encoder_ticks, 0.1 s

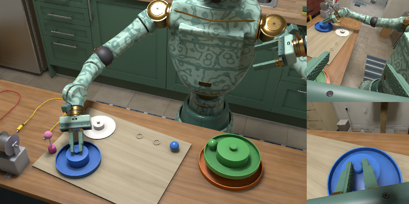R joints 62 43 -39 64 -115 47 -37, 740 -360 67, 79 34 -52, 39 -92 -1, 19. L joints 64 47 -4 115 -95 114 -55, 399 199 348, 3 -90 -44, -100 -4 1, 110. Torso joints 273. Camera 1498 162 1043, -72 -22 -65, -29 96 -1
2752,2535,1605,2776,743,2585,1623,19,2777,2582,2005,3360,965,3347,1417,110,273

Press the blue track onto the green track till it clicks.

2768,2550,1590,2834,693,2605,1700,0,2776,2582,2006,3360,966,3347,1416,110,273
